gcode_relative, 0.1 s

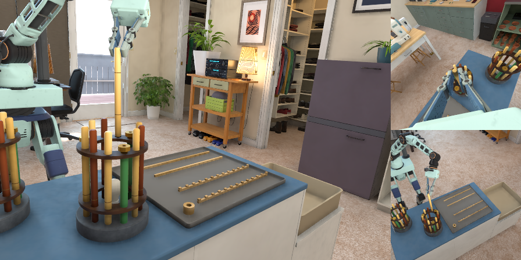R 738 110 1138, 54 -51 -67, -69 -73 -1, 15. Base. Camera 1411 -231 1131, -71 65 -25, 66 75 7

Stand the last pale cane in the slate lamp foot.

G91 G1 X-0.8 Y0.1 Z-2.4 A0.0 B0.0 C0.0 S0.0
